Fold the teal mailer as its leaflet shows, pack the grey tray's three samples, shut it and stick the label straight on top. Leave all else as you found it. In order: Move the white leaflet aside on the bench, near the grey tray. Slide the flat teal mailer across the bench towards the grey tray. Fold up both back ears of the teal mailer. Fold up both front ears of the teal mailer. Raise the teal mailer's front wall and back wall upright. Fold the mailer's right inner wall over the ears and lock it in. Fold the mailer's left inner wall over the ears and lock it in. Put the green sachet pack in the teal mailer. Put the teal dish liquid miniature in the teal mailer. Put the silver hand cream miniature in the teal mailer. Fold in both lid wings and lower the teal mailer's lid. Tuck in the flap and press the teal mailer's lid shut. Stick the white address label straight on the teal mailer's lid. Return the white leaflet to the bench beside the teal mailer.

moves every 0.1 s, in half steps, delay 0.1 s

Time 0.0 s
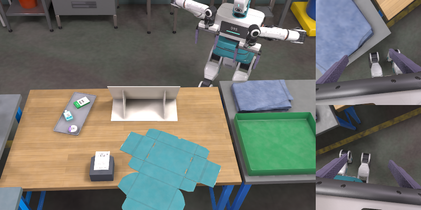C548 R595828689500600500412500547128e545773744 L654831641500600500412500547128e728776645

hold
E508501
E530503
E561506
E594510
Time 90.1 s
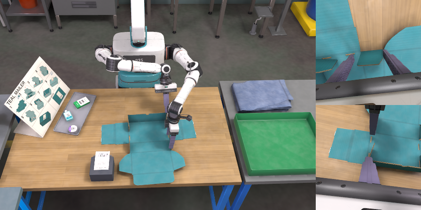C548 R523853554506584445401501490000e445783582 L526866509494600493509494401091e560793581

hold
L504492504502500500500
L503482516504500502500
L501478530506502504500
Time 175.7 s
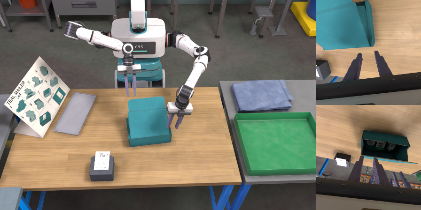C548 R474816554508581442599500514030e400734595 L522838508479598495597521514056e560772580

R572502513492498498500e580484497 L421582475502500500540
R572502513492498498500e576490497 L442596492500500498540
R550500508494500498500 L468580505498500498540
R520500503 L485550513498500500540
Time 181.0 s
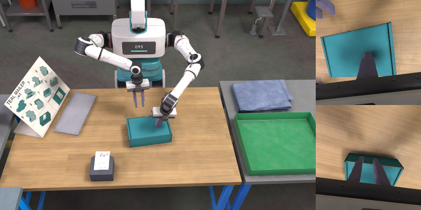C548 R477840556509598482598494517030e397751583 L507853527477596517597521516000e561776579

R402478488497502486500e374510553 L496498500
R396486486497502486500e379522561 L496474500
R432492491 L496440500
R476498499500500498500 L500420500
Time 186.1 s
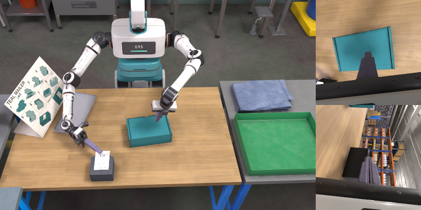C548 R431854480578508438500401488000e376824593 L506839527476596517597521516000e560770580

R502478502 L511484464469496471500
R500438502 L512480460465494467500
R504410506 L512484460467494469500
R533414531502498500500 L507490474479496481500
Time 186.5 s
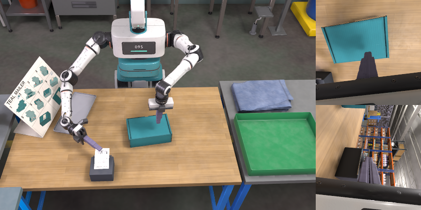C548 R431842481578508438501401488000e370818596 L509836519499600493599502517000e556761582

R565442563504494500500e447464534 L502496492492500494500
R581468579504492500500
R587488584504492500500
R587498586504492500500
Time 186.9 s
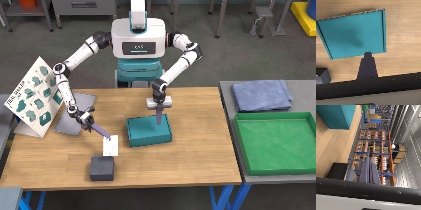C548 R447834497580510441502401485000e360813603 L509835518502599489599500517000e556760583

R588502588502492500500
R588502588502492500500
R589504586504492500500
R587506586504492500500
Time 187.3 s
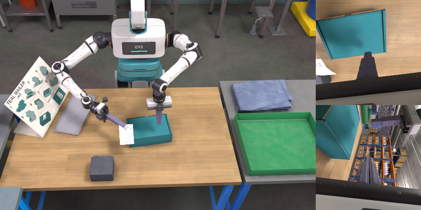C548 R467834516583512446503402482000e359814605 L509835518502599489599500517000e556760583

R587508586504492500500
R585516584504494500500
R577522575504494500500
R548518548
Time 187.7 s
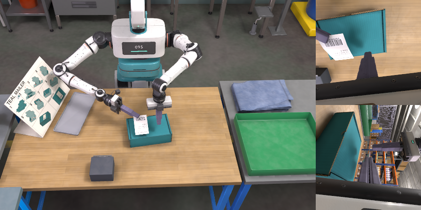C548 R485838534585514450504402479000e362817603 L509835518502599489599500517000e556760583

hold
hold
hold
R500500500
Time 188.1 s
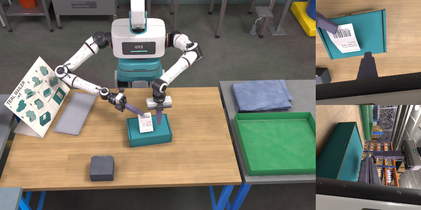C548 R487838536586514450504402479000e363818603 L509835518502599489599500517000e556760583

hold
R500508500 L482502495
R502524498 L451506486
R502534500 L433514481
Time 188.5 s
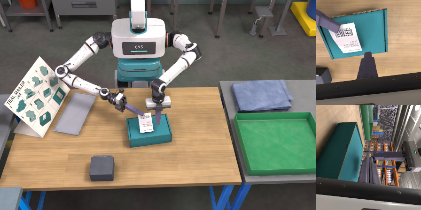C548 R487841536586514451504402479000e363820603 L504836516501599489599500517000e551761581

R500532502 L435520483
R500530506 L452526488500500500500
R500528510 L468530493
R498524510 L482540497
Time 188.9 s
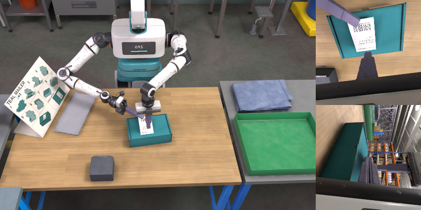C548 R487848537586514451504402479000e364826607 L493841514502599490599500517000e539767578

R498516508 L492554504
R500510504 L498556506
L502548506500500500500
L502534504e500506498
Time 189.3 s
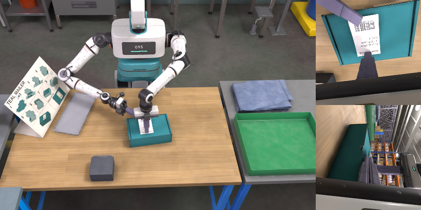C548 R487850538586514451504402479000e365828609 L492853515502599490599500517000e540771577

R500498502 L500516502
R500498502500500500510
R500498502500500500509
hold
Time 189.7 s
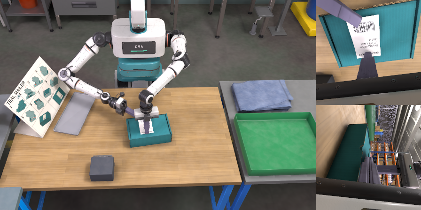C548 R487850538586514450504402479004e365828609 L492853515502599490599500517000e539771577

hold
R490498510
R471496519
R459492522502498502500 L500504502
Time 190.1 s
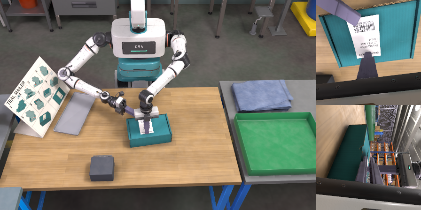C548 R484849540586514450504402479008e362827611 L492853515502599490599500517000e539771577

R461488522504496506500 L500484504
R465480515506494508500 L497476518
R470468503506492510500 L494482540
R474464493506490512500 L492498552
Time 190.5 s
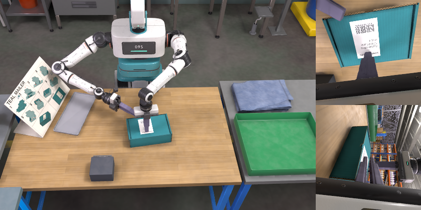C548 R476844543587521455511403476008e355813611 L492850519502599490599500516000e542767578

R475460487506490512500 L495514536
R473454483506492512500 L497524516
R473448483506492512500e496406488 L498528504
R467440479506492512500e496414500 L500520502e500510498
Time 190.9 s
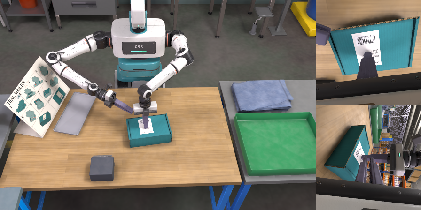C548 R470834540587530461521406473008e352791607 L491853524502599490599500517000e544766579

R459432474505492514500e498420508 L500512500e496504498
R449424470504492512500e495432518 L500496502
R441424472504494508500e491454526 L498476508
R441432478502496504500 L493474532
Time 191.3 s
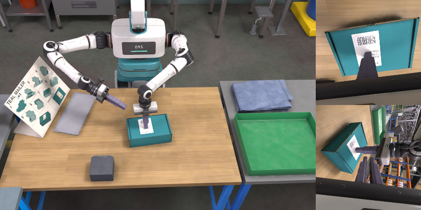C548 R459819534586539467530409471008e351777611 L491851525502599490599500516000e544765579

R447448484502498504500 L490490558
R468472491 L494520548
R490490496 L497538518
L500532502
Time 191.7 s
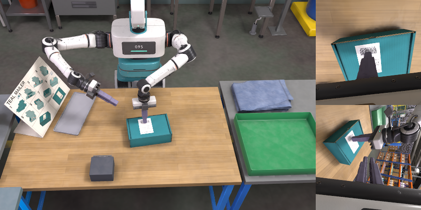C548 R451812532586541468532410471008e350775614 L489854533502599489599500517000e547762580

L498512502
L498494502
L500470506
L516440511
